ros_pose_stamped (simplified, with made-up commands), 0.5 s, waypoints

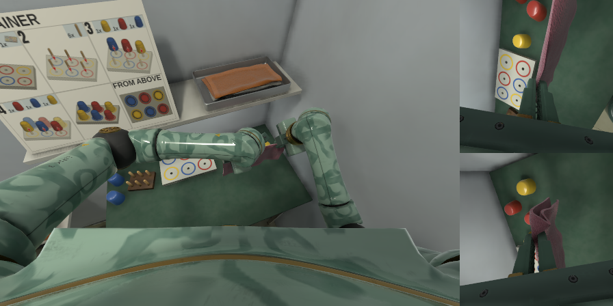R 443 -186 292, 38 13 -91, -86 -31 -41, 7. L 379 -13 294, 39 13 -91, -86 -30 -41, 4. Base. Head 0 58. Camera 84 -6 802, 53 0 -85, 0 -100 0
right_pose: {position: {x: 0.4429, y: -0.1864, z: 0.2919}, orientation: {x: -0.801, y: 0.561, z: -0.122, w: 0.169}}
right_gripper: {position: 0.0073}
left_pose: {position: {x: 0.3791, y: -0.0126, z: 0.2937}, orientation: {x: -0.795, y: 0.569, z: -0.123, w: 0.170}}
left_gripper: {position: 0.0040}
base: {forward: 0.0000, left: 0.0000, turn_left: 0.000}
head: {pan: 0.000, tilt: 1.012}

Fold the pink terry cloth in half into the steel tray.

right_pose: {position: {x: 0.4427, y: -0.1819, z: 0.2926}, orientation: {x: -0.802, y: 0.560, z: -0.122, w: 0.168}}
right_gripper: {position: 0.0057}
left_pose: {position: {x: 0.3798, y: -0.0082, z: 0.2939}, orientation: {x: -0.796, y: 0.568, z: -0.125, w: 0.169}}
left_gripper: {position: 0.0000}
